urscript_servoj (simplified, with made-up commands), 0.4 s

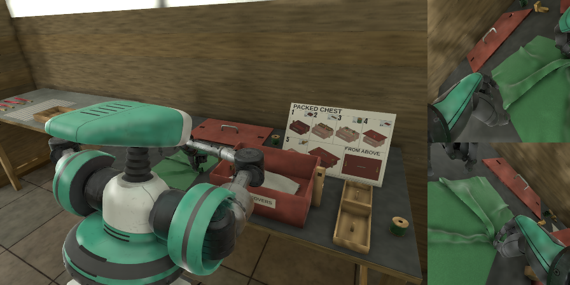R joints 103 -1 -93 78 54 -77 77, 562 157 823, -2 -1 -100, 99 14 -2, 0, tips 16 42 123, 16 59 124, 6 44 65, -10 42 58, -22 41 52. L joints 102 73 -87 97 81 -55 13, 605 353 853, 0 1 -100, -97 22 1, 44, tips 15 -6 124, 15 -87 126, 7 -44 74, -10 -40 66, -21 -39 60. Torso joints 145. Base. Camera -276 -453 1499, 76 46 -47, 49 -87 -6
right: servoj([1.8008, -0.0157, -1.6267, 1.3680, 0.9410, -1.3360, 1.3360])
right: rq_move(255)
right: set_thumb([0.016, 0.042, 0.123])
right: set_index([0.016, 0.059, 0.124])
right: set_middle([0.006, 0.044, 0.065])
right: set_ring([-0.010, 0.042, 0.058])
right: set_little([-0.022, 0.041, 0.052])
left: servoj([1.7856, 1.2820, -1.5228, 1.6922, 1.4148, -0.9512, 0.2287])
left: rq_move(137)
left: set_thumb([0.015, -0.006, 0.124])
left: set_index([0.015, -0.087, 0.126])
left: set_middle([0.007, -0.044, 0.074])
left: set_ring([-0.010, -0.040, 0.066])
left: set_little([-0.021, -0.039, 0.060])
set_torso([0.145])
set_base([0.000, 0.000, 0.0000])

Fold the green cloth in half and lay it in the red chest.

right: set_thumb([0.016, 0.044, 0.123])
right: set_index([0.016, 0.057, 0.123])
right: set_middle([0.006, 0.044, 0.064])
right: set_ring([-0.010, 0.042, 0.057])
right: set_little([-0.021, 0.041, 0.052])
left: servoj([1.7466, 1.3213, -1.5346, 1.7213, 1.4068, -0.9161, 0.2228])
left: rq_move(153)
left: set_thumb([0.015, -0.010, 0.124])
left: set_index([0.015, -0.083, 0.126])
